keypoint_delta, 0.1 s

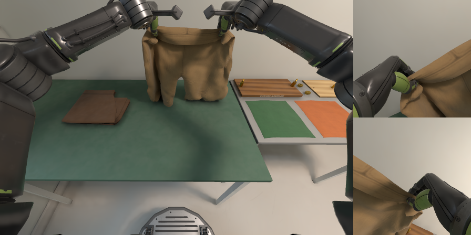R 176 169 620, 1 81 58, 1 -58 81, 0, tips 15 33 123, 21 48 125, 2 47 126, -13 47 122, -28 49 110. L -86 168 619, 0 81 59, 0 59 -81, 0, tips 17 -32 124, 21 -48 125, 3 -46 125, -13 -47 122, -28 -49 109. Base. Head 0 48. Camera 1312, 0 75 67, 100 0 0

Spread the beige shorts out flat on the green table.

R499517484501505493501506494t503529488i498483491m503492495r500500500l500500500 L500517484499502497499508490t501472489i498518491m502507496r500500500l500499500 B500500500
